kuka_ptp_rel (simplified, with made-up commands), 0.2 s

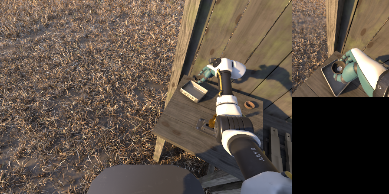R joints 45 18 57 34 -63 10, 670 -334 153, 10 43 -90, 97 -24 0, 30, tips 15 16 124, 15 75 125, 7 45 63, -10 43 56, -22 42 51. Torso joints 420. Base. Camera 71 -4 717, 62 1 -78, 1 -100 0

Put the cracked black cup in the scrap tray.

PTP_REL {A1 0.13, A2 -0.03, A3 -0.17, A4 0.06, A5 0.16, A6 -0.08}
GRIP(14.1)
SET_torso({t1 -17.1})
